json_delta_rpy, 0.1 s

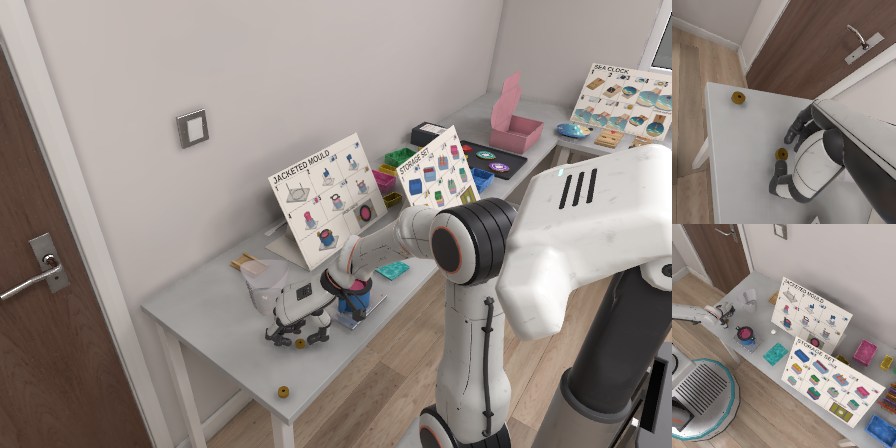R 500 -88 10, 8 -6 -99, 71 71 2, 19, tips 24 38 155, 24 95 157, 9 62 105, -14 57 94, -31 55 85. Base. Camera -31 475 879, 50 -66 -56, -80 -61 1

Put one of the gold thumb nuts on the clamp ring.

{"arm": {"position": {"x": -0.9, "y": -0.3, "z": 0.4}, "rotation": {"roll": 1.1, "pitch": 1.4, "yaw": 0.2}}}
